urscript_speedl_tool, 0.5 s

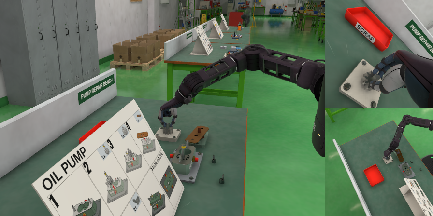R 26 472 1103, 0 100 0, -96 0 27, 14, tips 13 26 104, 20 52 106, 5 53 105, -8 34 56, -18 33 50. Base. Camera 1375, 0 34 94, 100 -1 0

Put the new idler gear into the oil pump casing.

speedl(in_tool([0.000, 0.000, 0.000, 0.00, 0.00, 0.00]), a=5)
rq_move(255)
set_thumb([-0.001, 0.006, 0.000])
set_index([0.000, -0.011, 0.000])
set_middle([0.000, -0.012, 0.000])
set_ring([0.000, 0.000, 0.000])
set_little([0.000, 0.000, 0.000])
set_base([0.000, 0.000, 0.000])
